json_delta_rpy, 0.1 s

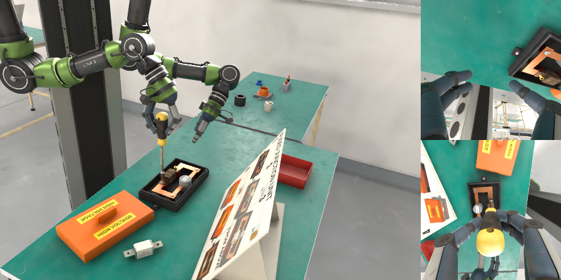R 344 127 228, 1 -2 -100, -79 -61 0, 22, tips 0 -21 145, 12 16 146, -12 19 145. L 217 311 102, -26 -31 -91, 78 -63 0, 60, tips 0 39 137, 12 -38 139, -12 -38 139. Base. Camera 1154 -188 685, -75 44 -49, 48 87 6

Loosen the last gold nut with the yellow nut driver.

{"right": {"position": {"x": -0.8, "y": -0.4, "z": 0.1}, "rotation": {"roll": -0.3, "pitch": 0.2, "yaw": -11.1}, "grip": 0.06}, "left": {"position": {"x": 0.4, "y": 0.1, "z": -0.1}}}
